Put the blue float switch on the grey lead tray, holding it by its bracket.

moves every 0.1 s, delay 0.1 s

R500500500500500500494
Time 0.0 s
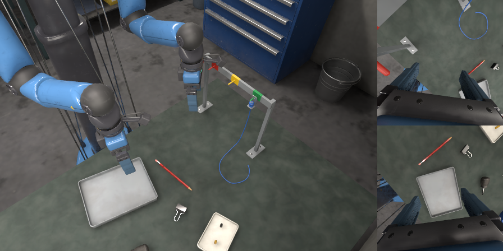C552 R453678355512599495536491407094e381643399 L504678413509599489487490401094e450643478

R513497504502499497500
R533494511506496491487
R545492516509494488500
R549491517509494487481
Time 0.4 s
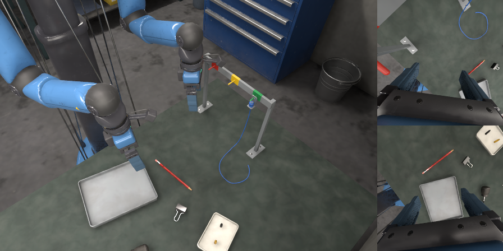C552 R465676360522597504540494409082e386642396 L504678413509599489487490401094e450643478

R549490516509494487500
R548490517510494486494
R548490517510494486500
R548489517509494486494
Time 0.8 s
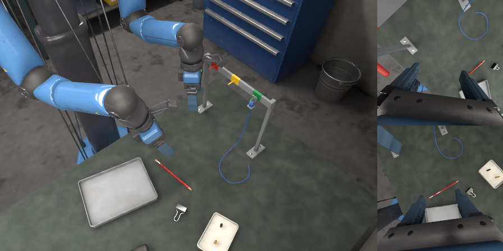C552 R486672367539590520548499412069e395639392 L504678413509599489487490401094e450643478

R548488516509494486500
R548489517509494487494
R548489517509494487500
R547489516510494486493
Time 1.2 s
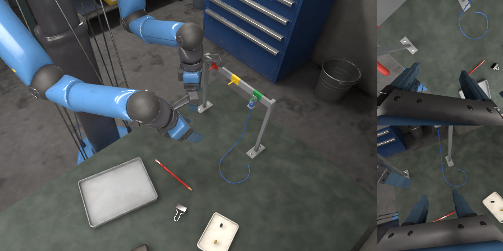C552 R507668375553577536555501417057e405635388 L504678413509599489487490401094e450643478

R546488516510494486500
R546488516509495486494
R547488516509495486500
R546488516509494487500
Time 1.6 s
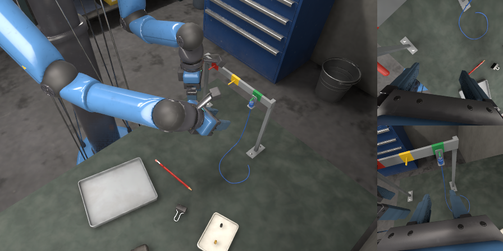C552 R527663382563559551563501422044e417627385 L504678413509599489487490401094e450643478

R534490512507496490500
R515495505
hold
hold
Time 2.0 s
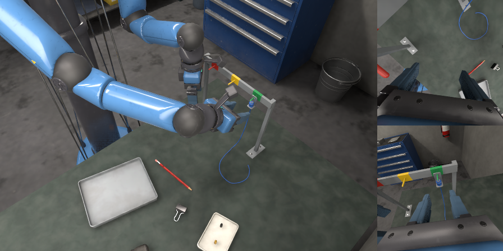C552 R536660385565550557565500424044e425621383 L504678413509599489487490401094e450643478

hold
hold
R511504508500500500496
R521508516
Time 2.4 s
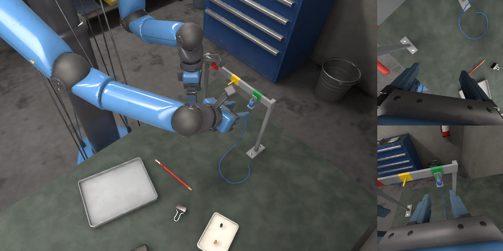C552 R538661387566550557565500424044e426620383 L504678413509599489487490401094e450643478

R522507518500500500494
R518505515500500500493
R514503512
R510501508
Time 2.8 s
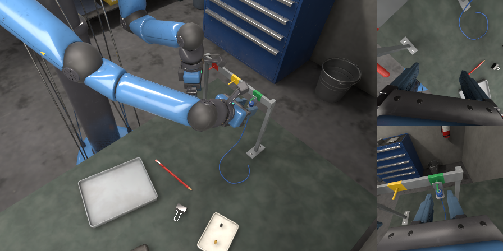C552 R546663394565550557566500424034e434613384 L504678413509599489487490401094e450643478

R505500505
hold
hold
R500500499500500500494
hold
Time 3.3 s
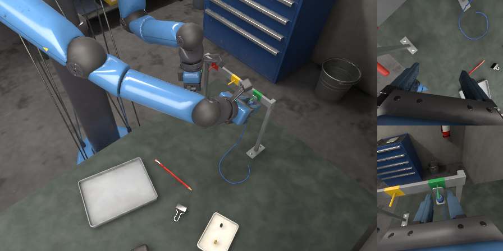C552 R547664395565550557565500424034e436611385 L504678413509599489487490401094e450643478

R500499500
hold
hold
R500500500500500500494
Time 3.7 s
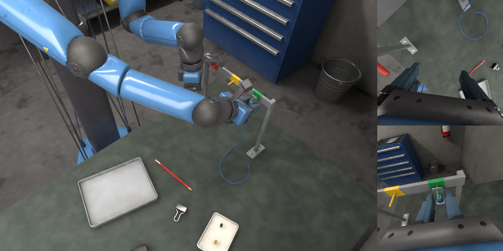C552 R548663395565550557565500424028e436611385 L504678413509599489487490401094e450643478

hold
R500499500500500500494
hold
hold
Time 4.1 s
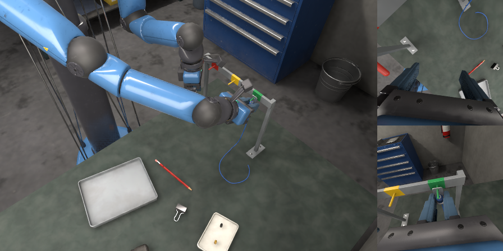C552 R548663395565550557566500424020e436611385 L504678413509599489487490401094e450643478

hold
R500500500500500500494
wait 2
R494499496
R489499491
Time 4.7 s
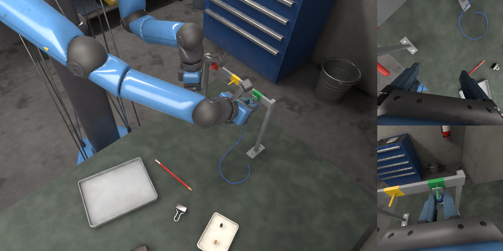C552 R547663395565550557566500424020e435612384 L504678413509599489487490401094e450643478

R484500487
R481498485
R476489482500501499500
R473478482500502499500
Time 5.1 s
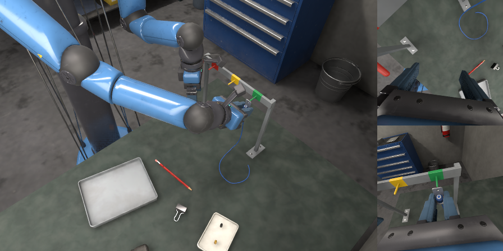C552 R540663388566550557565500424020e426620383 L504678413509599489487490401094e450643478

R476465487500503500500
R481454492501504500500
R483449494501504499500
R483448494500504499500
